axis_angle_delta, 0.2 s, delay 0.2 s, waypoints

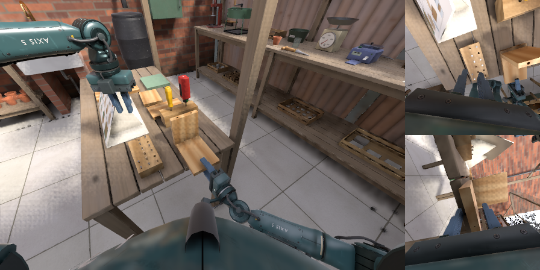R 448 -4 9, 84 54 1, -1 0 100, 45. L 526 262 222, -1 -1 -100, 0 -100 1, 24. Base. Head 0 44. Camera 112 0 500, 72 0 -70, 0 -100 0

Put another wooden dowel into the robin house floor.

right position: -3.9 -2.6 0.1; rotation: -0.96 0.28 0.05 0.7
left position: -4.7 -5.1 -7.2; rotation: 0.49 -0.87 -0.08 0.4
base: 0.0 0.0 0.0
